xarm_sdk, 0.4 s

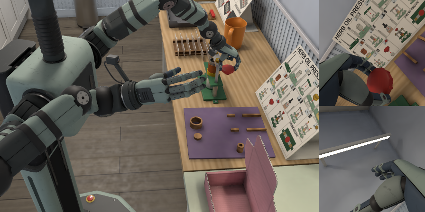R 475 -136 604, 70 70 11, 61 -67 42, 81, tips 13 -10 103, 18 89 104, 3 90 105, -11 90 102. L 534 486 215, 1 0 -100, -94 -34 -1, 46, tips 13 -8 105, 20 -67 105, 5 -66 105, -8 -36 47. Base. Camera 584 -730 1032, -21 73 -65, 96 27 -1
right.set_servo_cartesian([474.8, -135.5, 604.2, 75.6, -64.2, 147.9])
right.set_gripper_position(850)
right.move_thumb(12.5, -10.3, 103.3)
right.move_index(17.8, 89.0, 104.3)
right.move_middle(3.3, 89.6, 105.3)
right.move_ring(-10.5, 89.9, 102.2)
left.set_servo_cartesian([534.5, 486.4, 215.3, -179.7, 0.0, -70.0])
left.set_gripper_position(486)
left.move_thumb(13.0, -7.5, 104.5)
left.move_index(19.8, -66.5, 105.3)
left.move_middle(5.2, -66.0, 105.2)
left.move_ring(-8.1, -35.5, 47.4)
base.move(0.0, 0.0, 0.0)

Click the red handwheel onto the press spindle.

right.set_servo_cartesian([474.8, -135.2, 604.3, 75.6, -64.2, 147.9])
left.set_servo_cartesian([496.8, 556.0, 271.3, -179.8, 0.0, -70.0])
left.set_gripper_position(332)
left.move_thumb(14.9, -40.1, 97.5)
left.move_index(17.9, -48.6, 101.4)
left.move_middle(4.8, -50.6, 101.0)
left.move_ring(-8.1, -35.1, 47.3)
base.move(-0.1, 0.0, 0.0)
